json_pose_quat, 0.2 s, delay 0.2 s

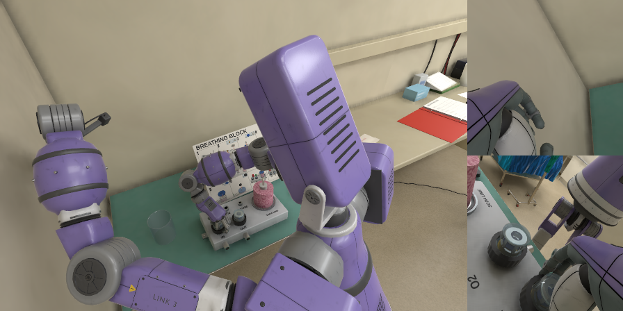R 413 -106 80, 1 0 -100, -100 5 -1, 52, tips 15 14 124, 24 80 126, 6 81 125, -10 41 62. L 598 176 485, 0 0 -100, -100 1 0, 12, tips 17 -28 106, 17 -66 108, 6 -43 74, -10 -41 66. Base. Camera -41 357 910, 48 -63 -61, -82 -56 -7
{"right": {"position": [0.413, -0.106, 0.080], "rotation": [0.004, -0.690, 0.724, -0.001], "gripper": 0.052, "thumb": [0.015, 0.014, 0.124], "index": [0.024, 0.080, 0.126], "middle": [0.006, 0.081, 0.125], "ring": [-0.010, 0.041, 0.062]}, "left": {"position": [0.598, 0.176, 0.485], "rotation": [0.000, 0.705, -0.709, 0.003], "gripper": 0.012, "thumb": [0.017, -0.028, 0.106], "index": [0.017, -0.066, 0.108], "middle": [0.006, -0.043, 0.074], "ring": [-0.010, -0.041, 0.066]}, "base": [0.000, 0.000, 0.000]}

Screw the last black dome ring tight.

{"right": {"position": [0.411, -0.106, 0.079], "rotation": [0.004, -0.342, 0.940, -0.002], "gripper": 0.037, "thumb": [0.016, 0.027, 0.123], "index": [0.023, 0.074, 0.125], "middle": [0.006, 0.074, 0.124], "ring": [-0.010, 0.041, 0.058]}, "left": {"position": [0.598, 0.175, 0.485], "thumb": [0.017, -0.027, 0.106], "index": [0.018, -0.066, 0.108], "ring": [-0.010, -0.040, 0.065]}}
